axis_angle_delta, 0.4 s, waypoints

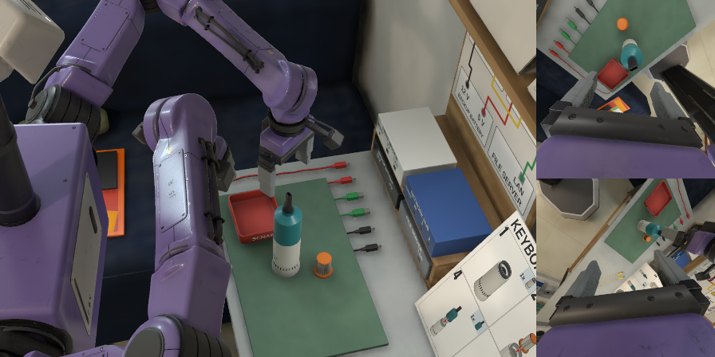R 317 69 427, 16 20 -97, 40 88 25, 94. L 443 255 279, -1 1 -100, -68 -74 0, 94. Camera 356 -673 1314, 4 66 -75, 100 -5 1

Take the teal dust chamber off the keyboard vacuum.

right position: 3.0 4.0 -11.9; rotation: 0.65 -0.01 -0.76 41.7
left position: 0.5 -2.2 -0.4; rotation: -0.40 -0.30 -0.87 1.8
